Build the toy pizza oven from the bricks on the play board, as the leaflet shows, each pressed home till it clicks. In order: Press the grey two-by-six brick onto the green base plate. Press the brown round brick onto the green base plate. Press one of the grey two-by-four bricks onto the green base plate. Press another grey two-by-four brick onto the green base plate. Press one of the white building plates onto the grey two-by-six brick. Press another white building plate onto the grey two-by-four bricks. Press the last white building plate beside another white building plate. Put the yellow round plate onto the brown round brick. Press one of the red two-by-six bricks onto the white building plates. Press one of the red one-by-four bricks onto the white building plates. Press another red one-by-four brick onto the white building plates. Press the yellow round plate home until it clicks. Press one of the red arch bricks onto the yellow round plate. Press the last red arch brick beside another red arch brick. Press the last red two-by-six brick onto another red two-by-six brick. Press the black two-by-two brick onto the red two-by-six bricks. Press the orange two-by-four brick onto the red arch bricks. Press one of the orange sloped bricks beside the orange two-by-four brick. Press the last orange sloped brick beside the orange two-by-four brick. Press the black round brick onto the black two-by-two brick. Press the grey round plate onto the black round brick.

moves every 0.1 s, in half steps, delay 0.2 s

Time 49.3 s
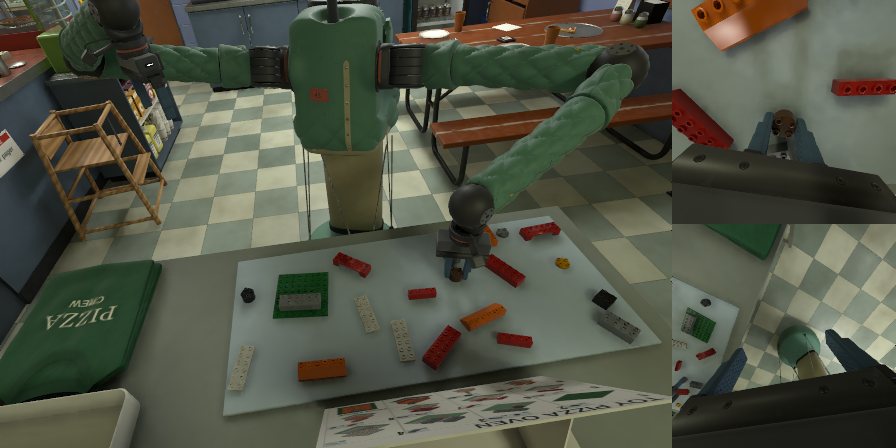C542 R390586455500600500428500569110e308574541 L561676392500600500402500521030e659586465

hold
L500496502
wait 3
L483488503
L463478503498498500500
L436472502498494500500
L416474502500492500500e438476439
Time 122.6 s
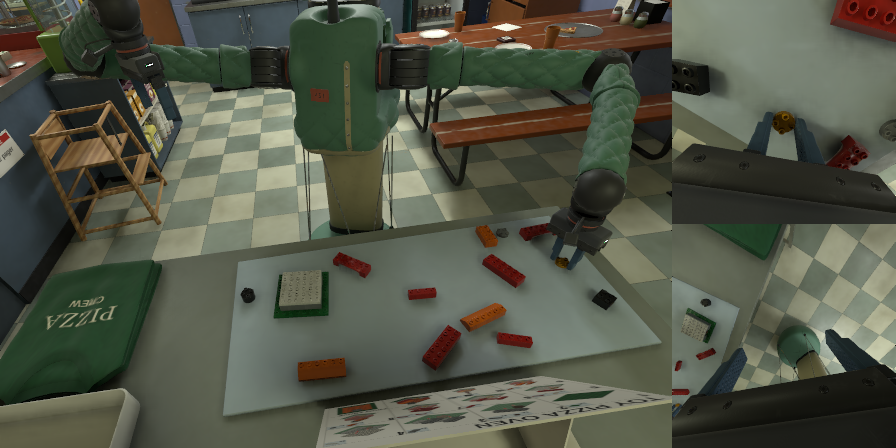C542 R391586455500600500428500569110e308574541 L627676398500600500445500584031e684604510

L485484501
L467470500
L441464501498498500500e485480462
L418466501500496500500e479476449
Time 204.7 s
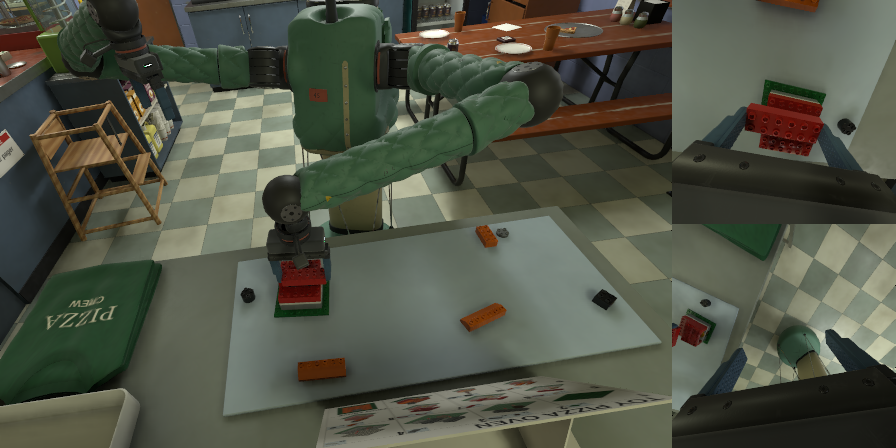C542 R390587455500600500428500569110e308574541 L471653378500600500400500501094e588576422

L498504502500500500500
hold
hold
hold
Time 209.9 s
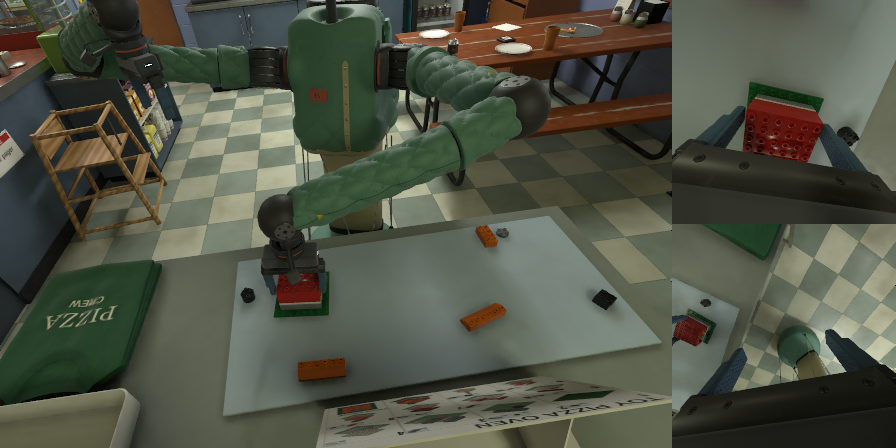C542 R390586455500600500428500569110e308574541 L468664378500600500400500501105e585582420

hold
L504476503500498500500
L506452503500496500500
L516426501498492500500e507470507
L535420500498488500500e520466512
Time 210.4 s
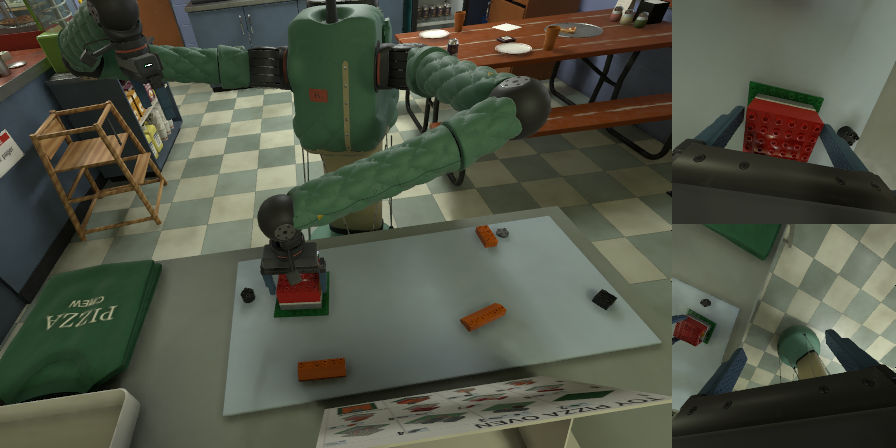C542 R390587455500600500428500569110e308574541 L468662378500600501400500501105e585581420

L565434498500486500500e548478517
L596458496502484500460e571490524
L613480493500484500460e582502528
L618492492500484500460e584510530
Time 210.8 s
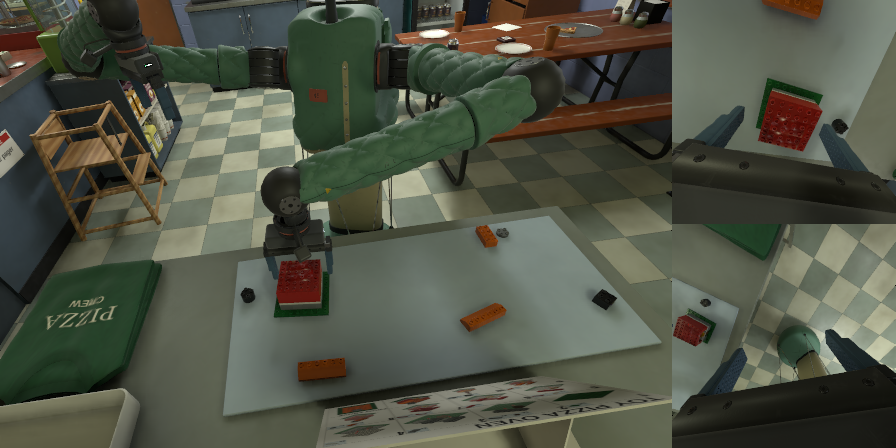C542 R390586456500600500428500569110e308574541 L475648378500600500400500493105e593574423

L619502494500484500470e581514532
L619504496500484500500e581514536
L617506496500484500500e576516537
L617508496500484500500e574520539
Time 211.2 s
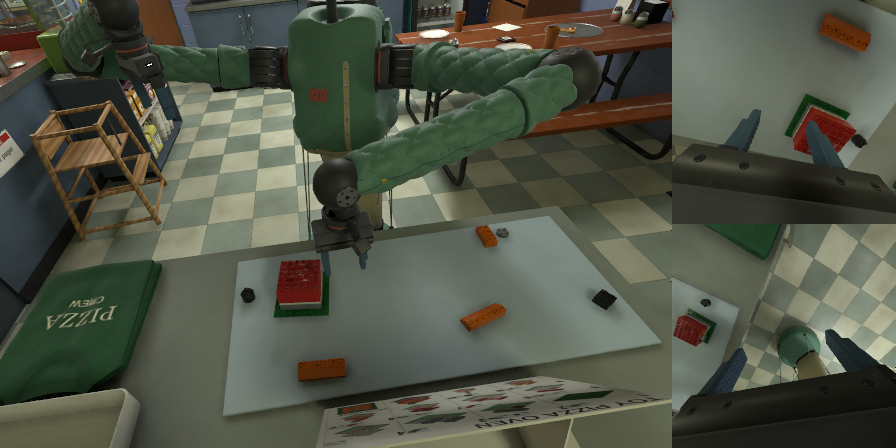C542 R390586455500600500428500569110e308574541 L499646376499600500402499482053e612574431

L615510495500484500500e570520540
L619514494500484498500e567522541
L617514494500484498500e562522540
L613514495500484500500e559524542
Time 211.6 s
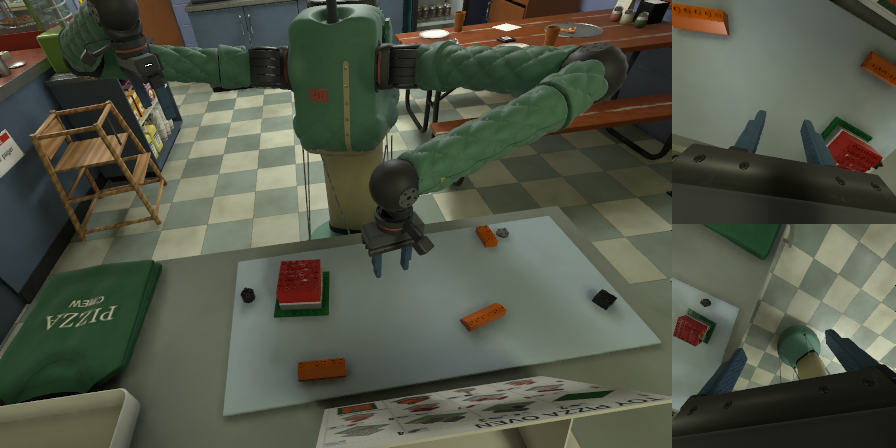C542 R390586456500600500428500569110e308574542 L522648375499600500404499470050e630576441

L617516496500482500500e560524546
L617516496500484500500e555524545
L615514495500484500500e551524544
L615516495500484500500e548522546
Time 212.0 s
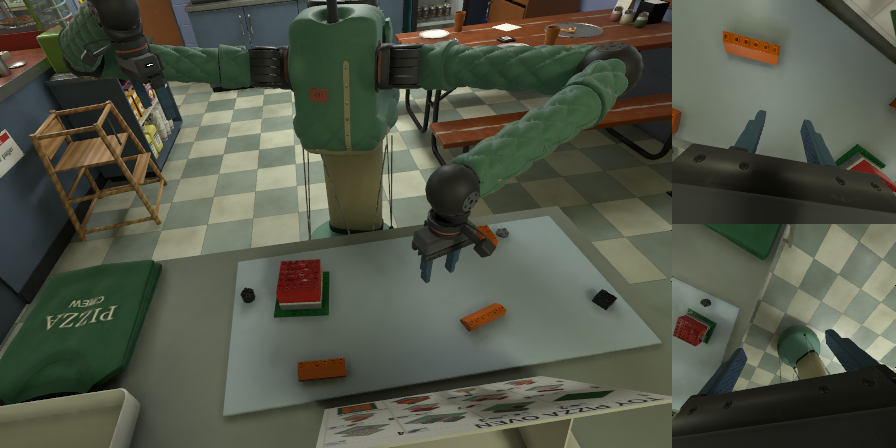C542 R390586455500600500428500569110e308574541 L543651373499600500408499461050e646581452

L615518495500484498500e543522543
L613518495500484498500e537522540
L615516495500488498500e537522542
L615518495498492500500e535524541
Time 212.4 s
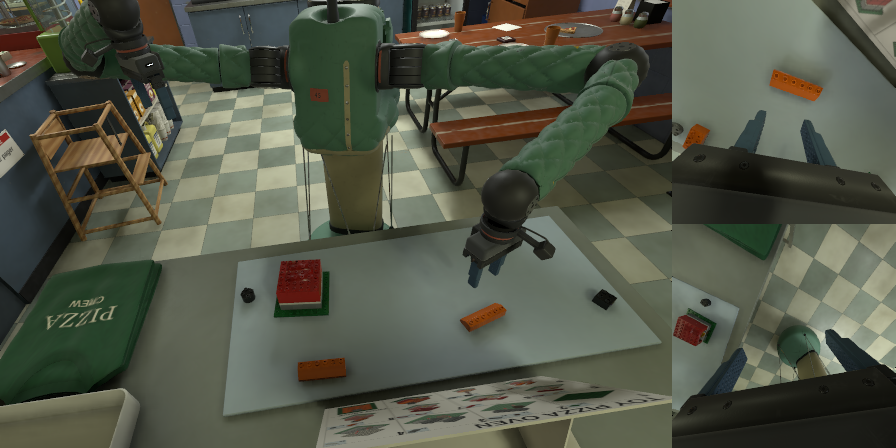C542 R391586456500600500428500569110e308574541 L570656372499600500414499449050e658585464

L611518495e529518538
L611518497
L611518497
L611518495
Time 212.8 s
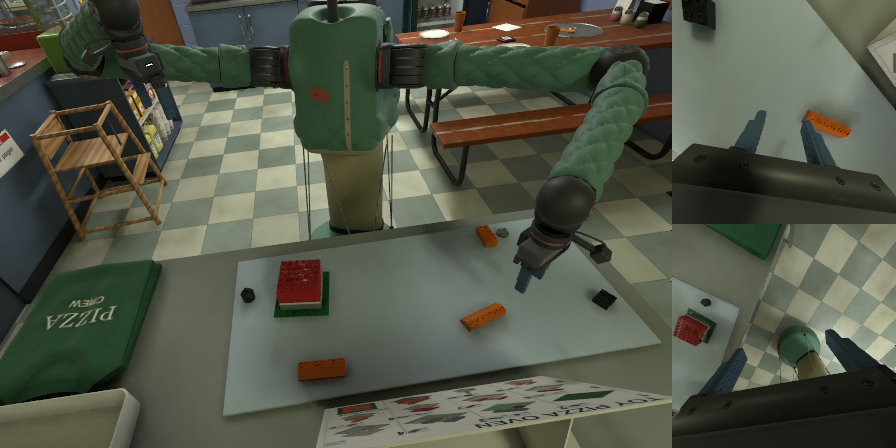C542 R391586455500600500428500569110e308574541 L595660371499600500418499443050e667590475

L613522495
L609522496e512508521
L592518497
L572512497
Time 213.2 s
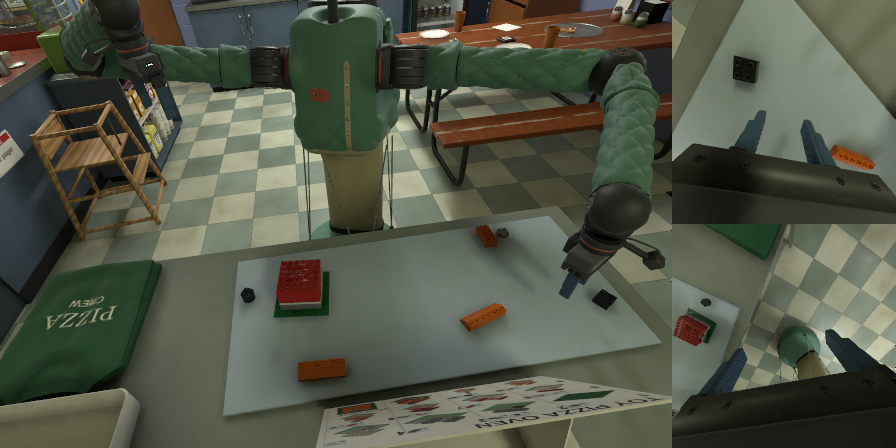C542 R391586455500600500428500569110e308574541 L618665369499600500417499444050e673595484

L551512500
L531508500
L514502501
L504500503
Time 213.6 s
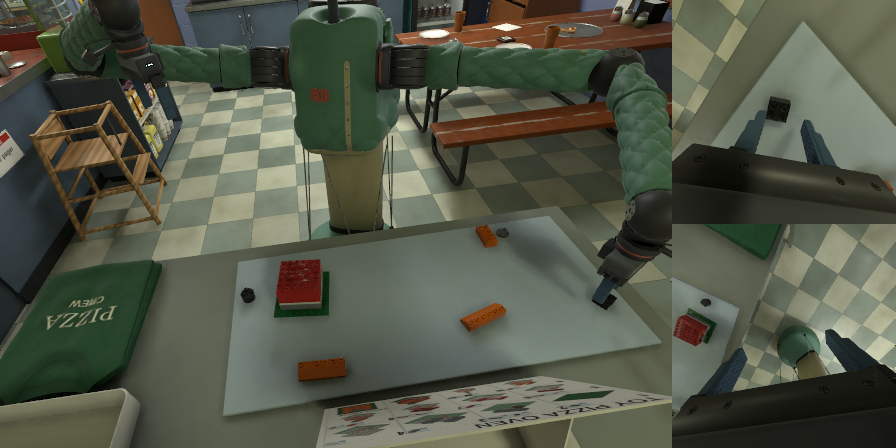C542 R391586455500600500428500569110e308574541 L634669368499600500417499444050e675596488

L500498502
hold
hold
hold
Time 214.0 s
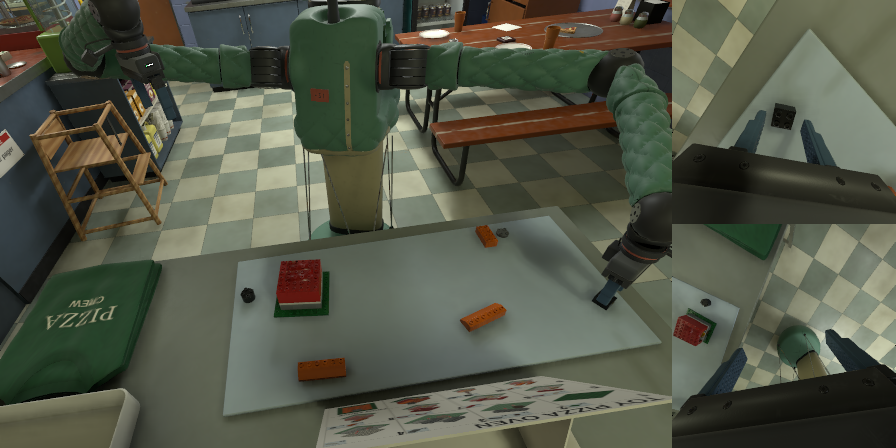C542 R391586455500600500428500569110e308574541 L636670368500600499417499444050e675597488

hold
hold
L495494503
L493494503
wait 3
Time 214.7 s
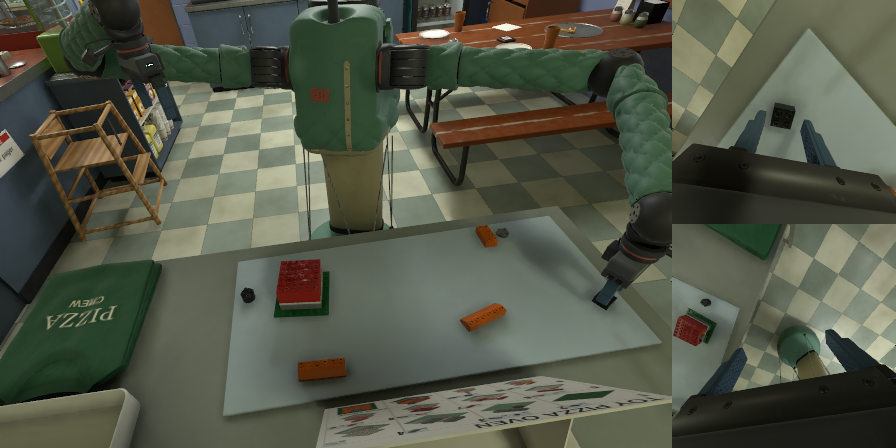C542 R391586455500600500428500569110e308574541 L636670368500600499417499444050e675597488

L499504504
L499514506502500498500
L499522506
L497522506
L499516504
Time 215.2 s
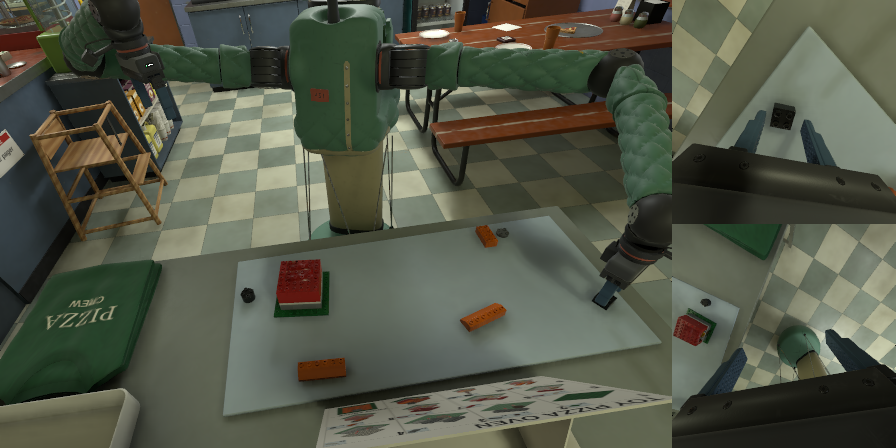C542 R391586455500600500428500569110e308574541 L636672369500600500417500444050e675597488

L499508504
hold
hold
L498496502500500500460
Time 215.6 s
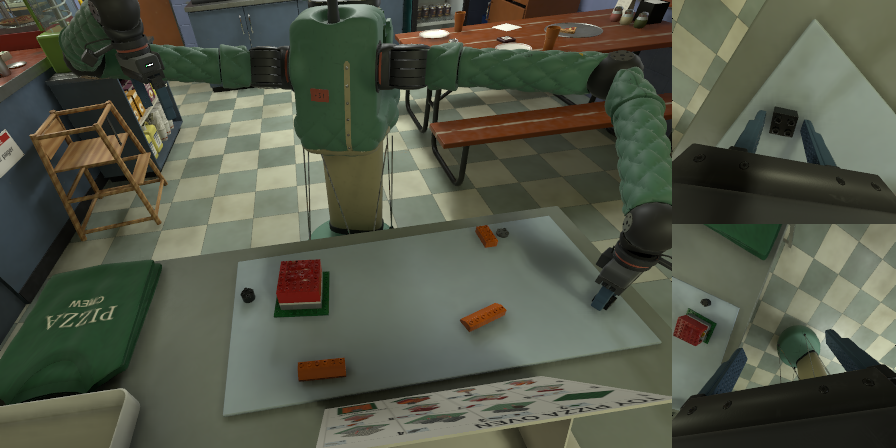C542 R391586455500600500428500569110e308574541 L636676369500600501417501444050e675598488

L498496502500500500460
L500496502500500500460
L500496502
hold
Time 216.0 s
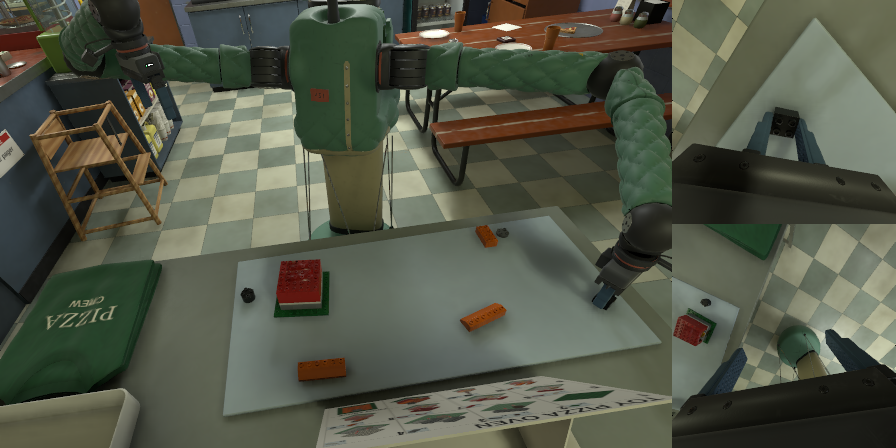C542 R391586455500600500428500569110e308574541 L636676369500600501417501444031e675598487

hold
L481486504
L458476504500502500500
L432472505500508500500e483486470
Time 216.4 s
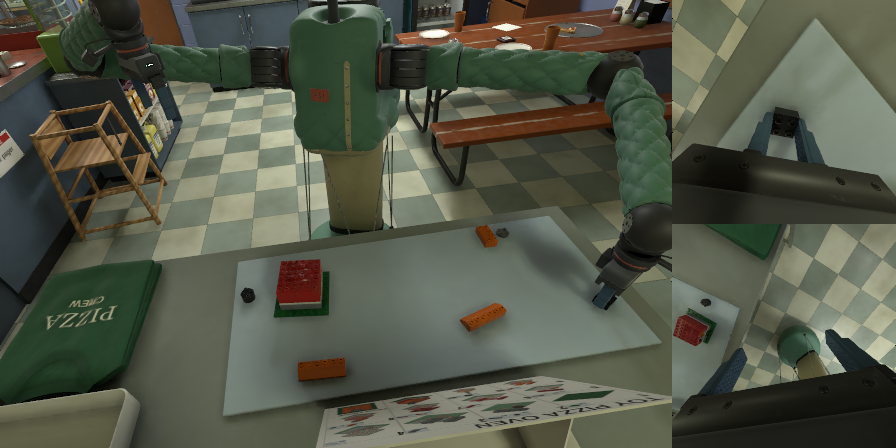C542 R391586455500600500428500569110e308574541 L636676369500600501418501443030e675598487

L411472507500514500500e480484466
L395472508500516500500e475484459
L391472508500516500500e472482456
L387472507500518502500e467480449
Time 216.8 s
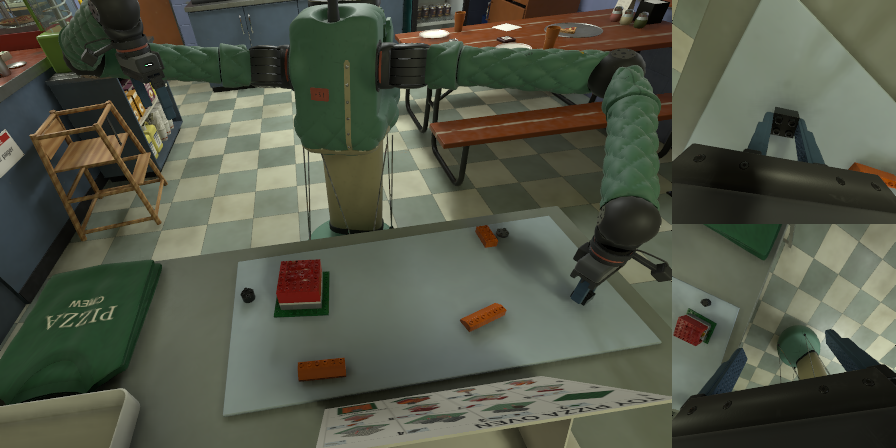C542 R391586455500600500428500569110e308574542 L620671370501600501414501449030e673596484

L384474510500518502500e463480446
L384476510500518500500
L384476510500518500500
L386478509500516502500
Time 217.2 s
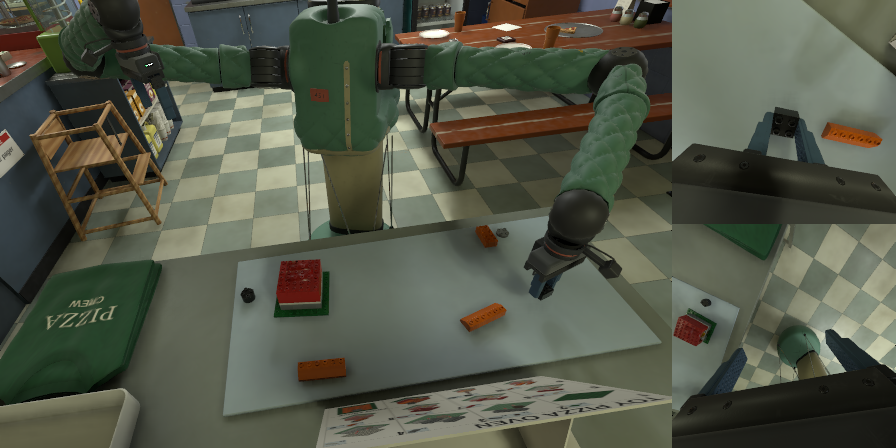C542 R391586455500600500428500569110e308574541 L597667371500600500408500460030e668592477

L384478508500516502500e449480437
L384480508500518500500e443478434
L382478508500518500500e439478433
L384480510500518500500e437484435
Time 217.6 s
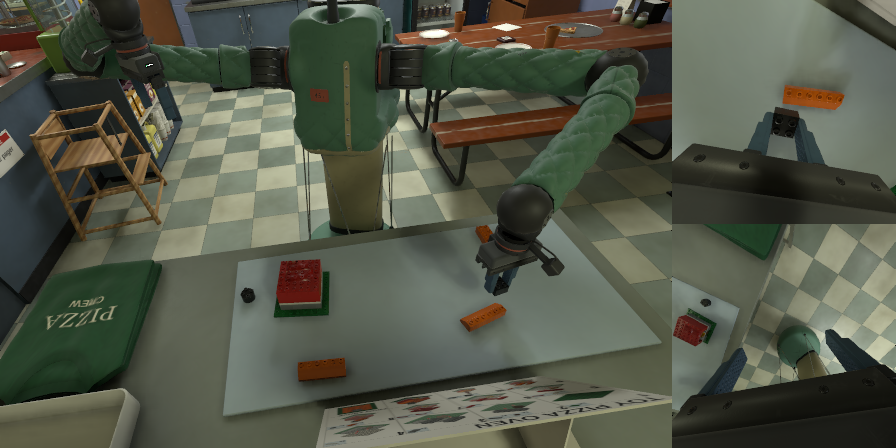C542 R391586455500600500428500569110e308574541 L573663372500600500404500472030e660589466

L384480510500518502500e433480436
L386482509500516502500
L386482509500516500500
L386482509500518500500e421488436
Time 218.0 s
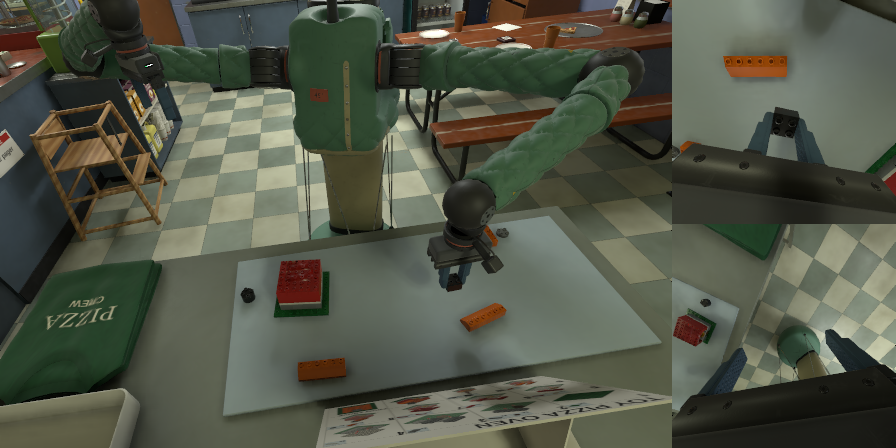C542 R390586455500600500428500569110e308574541 L549659374500600500401500485030e648584454

L386484509500518502500e418486440
L384482508500516502500e414486441
L384484510500512500500e407490442
L388486509498506500500e407492446
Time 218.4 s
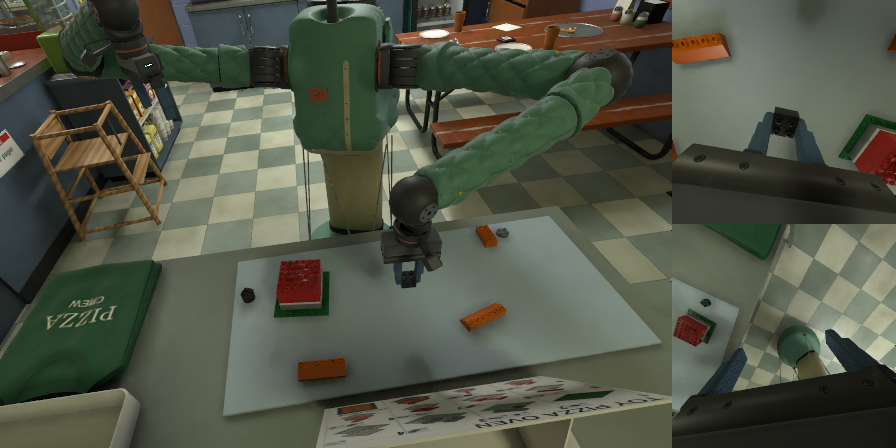C542 R390587455500600500428500569110e308574541 L525656375500600500400500497030e634580443

L386488509e406492449
L388486509e400496450
L388488509e399498454
L386492509e396502458
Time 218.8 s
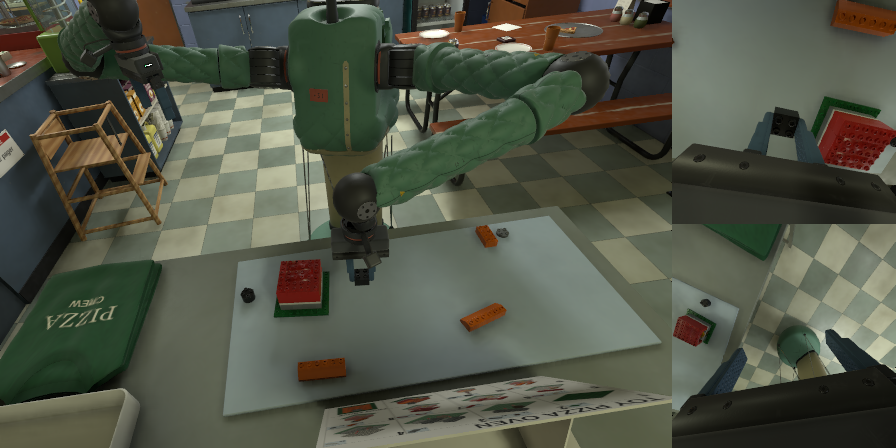C542 R390586455500600500428500569110e308574541 L501654377500600500400500501030e616577432

L389496507e395504462
L405500508e406508468
L427502507e425512476
L452506505e448512484
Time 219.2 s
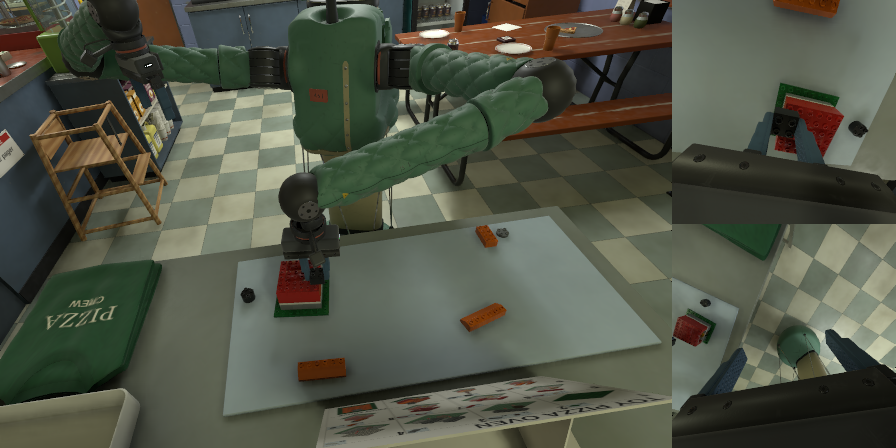C542 R390587455500600500428500569110e308574541 L477653378501600500400501501030e596575424

L473508503
L489504502
L498502502
hold
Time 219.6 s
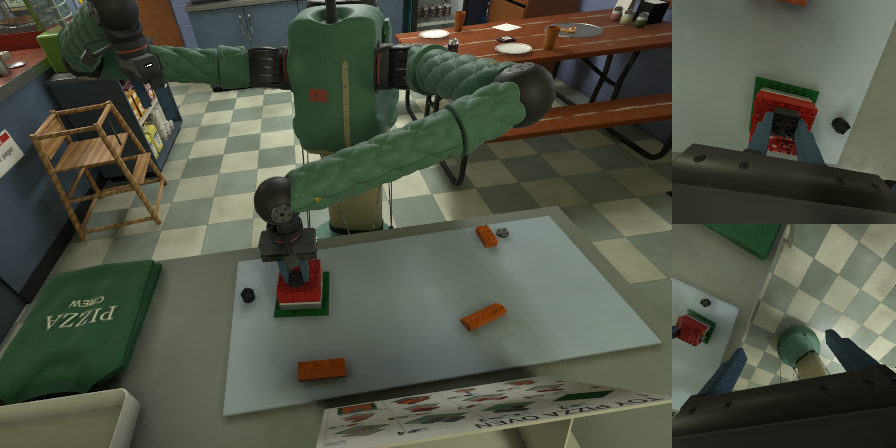C542 R390587455500600500428500569110e308574541 L468655379500600500400500501030e586576421

hold
hold
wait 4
L506498501
L508498501
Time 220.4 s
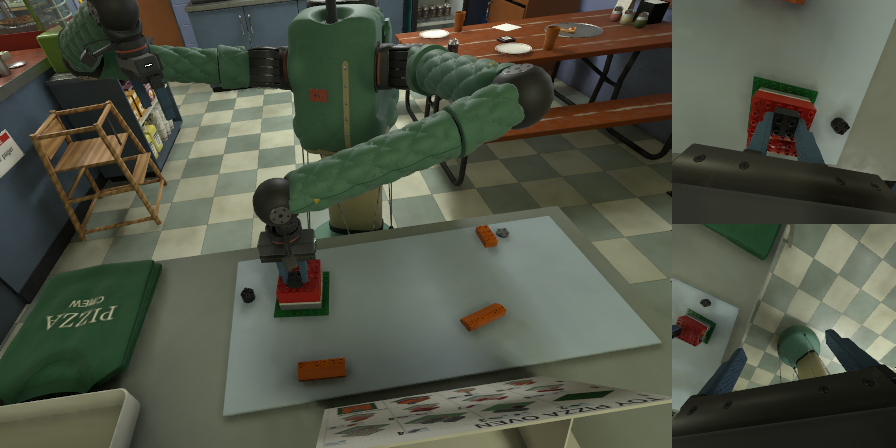C542 R390587455500600500428500569110e308574541 L467655379500600500400500501030e585576421

hold
hold
hold
L502504500502502500500
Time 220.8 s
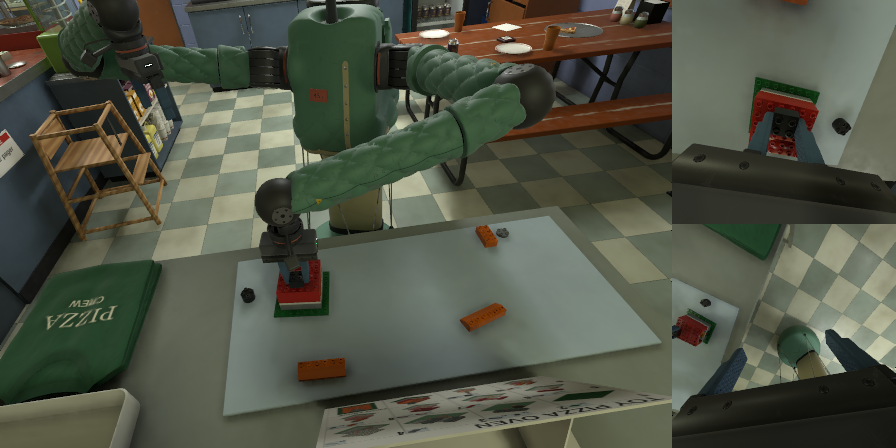C542 R390587455500600500428500569110e308574541 L468655379500600500400500501030e586576421

L502510498
L502510498502502500500
L502506500
L502504502
L501504504
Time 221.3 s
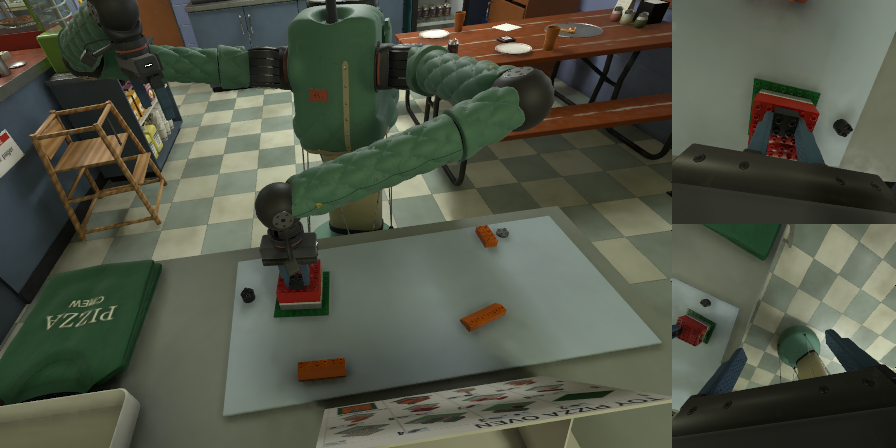C542 R390587455500600500428500569110e308574541 L468657378500600501400500502030e586578421

hold
hold
hold
L502502502
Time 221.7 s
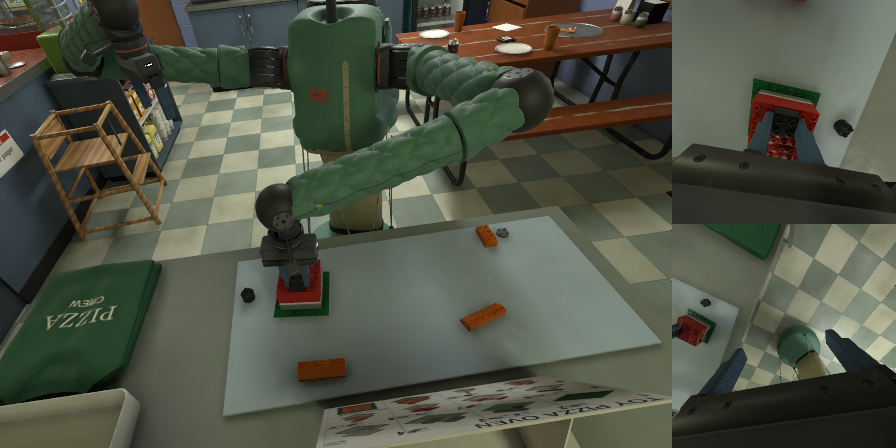C542 R390587456500600500428500569110e308574541 L468658378500600501400500502030e586578421

L500500502
L499500504
hold
L501502504
hold
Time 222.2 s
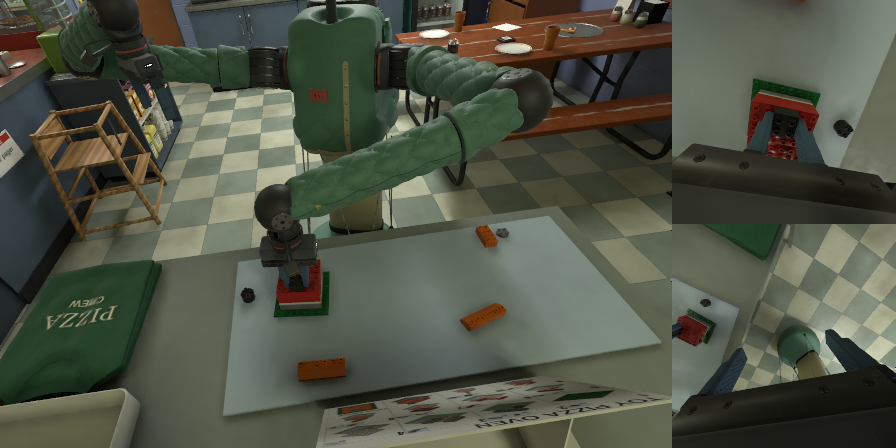C542 R390587455500600500428500569110e308574541 L468658378500600501400500502030e585578421

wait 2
L504508503
L504514503
L504518503
L504520503
hold
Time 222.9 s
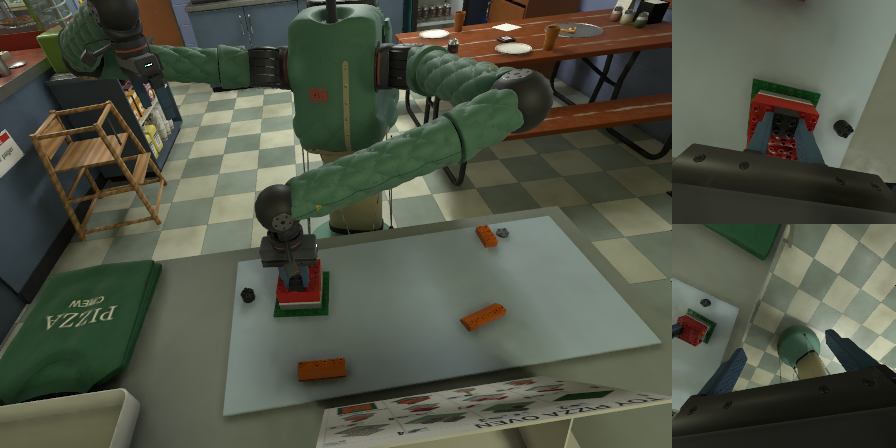C542 R390586456500600500428500569110e308574541 L468659378500600501400500502030e585579420

L504516503
L504508503
L504500503e492500499
L504498503e490498498
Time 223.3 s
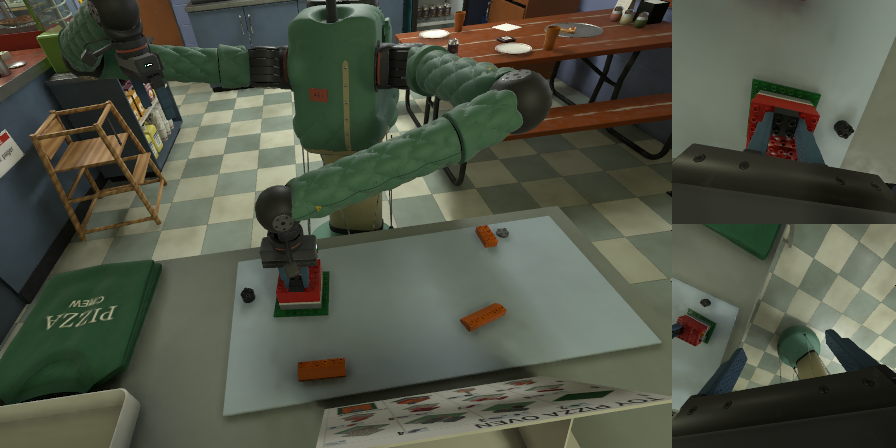C542 R390586456500600500428500569110e308574541 L468659378500600501400500502030e585579420

Le491508496
hold
hold
L504498503500500500511
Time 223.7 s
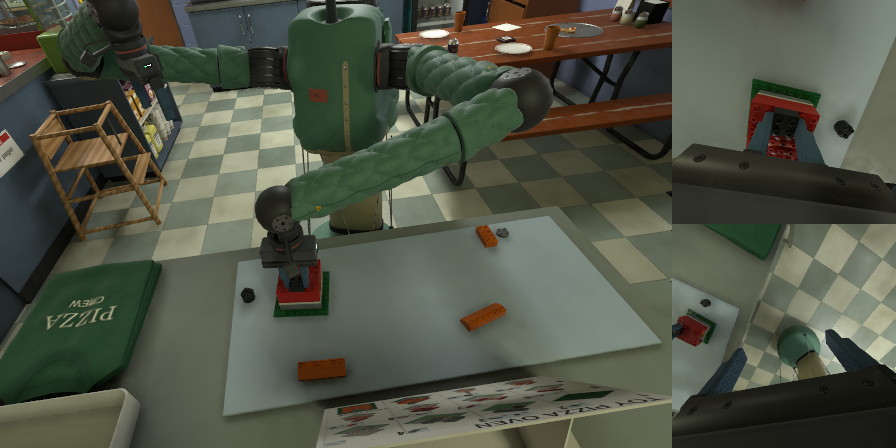C542 R390587455500600500428500569110e308574541 L468659378500600501400500502030e585578421

hold
hold
hold
L502496502
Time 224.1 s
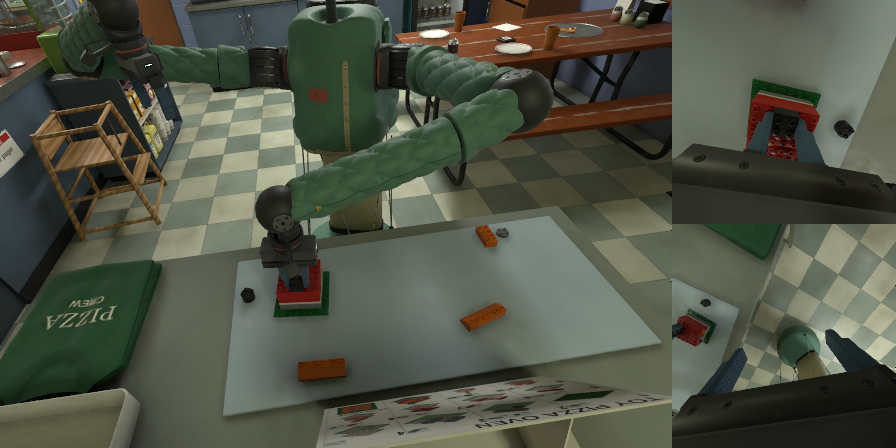C542 R390586455500600500428500569110e308574541 L468659378500600501400500502030e585578420

hold
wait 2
L504478503500498500500
L509458504
L530448512
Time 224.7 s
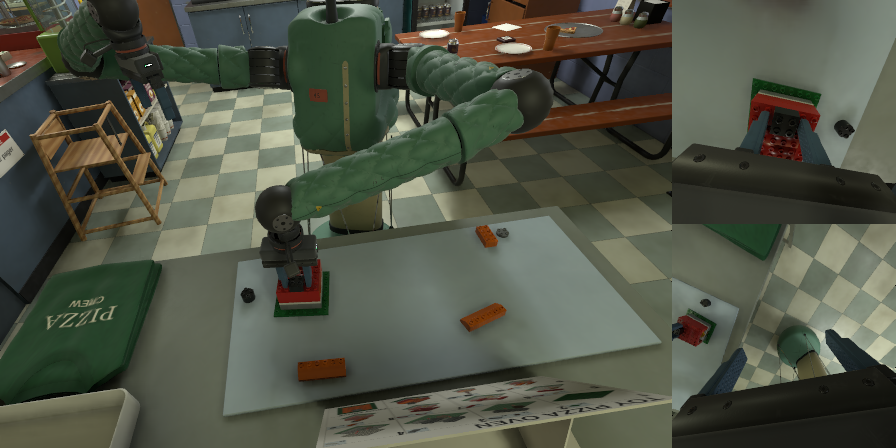C542 R390587455500600500428500569110e308574541 L468659379500600501400500502041e585578420

L559454521500498500500e548480517
L586470531500496500500e571488524
L601488538500494500500e584500528
L605504538500494500500e590510531
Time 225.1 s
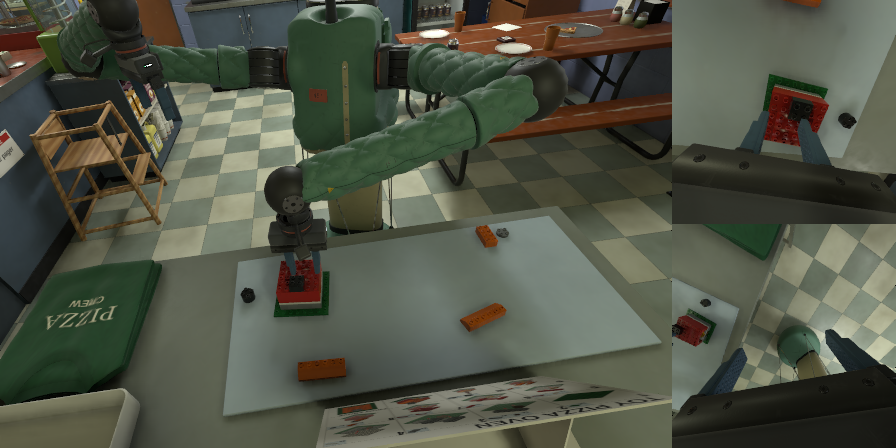C542 R390587455500600500428500569110e308574541 L476649381500600501400500500041e592574423

L603508538500496500500e587512535
L605512538500496500500e588516539
L603512538500496500500e587516543
L605512538500496500500e587518547
